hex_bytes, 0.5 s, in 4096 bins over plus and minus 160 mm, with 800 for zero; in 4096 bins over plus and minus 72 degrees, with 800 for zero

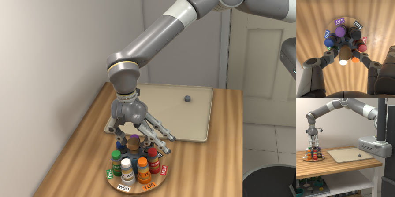R -108 723 805, 0 100 0, 95 0 -30, 45, tips 0 -35 175, 30 124 157, 0 33 178, -30 125 157. Camera 864, -5 57 82, 100 8 0

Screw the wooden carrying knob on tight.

8008008008008007DDC0D8008317FE8008008008007D07FF800800800
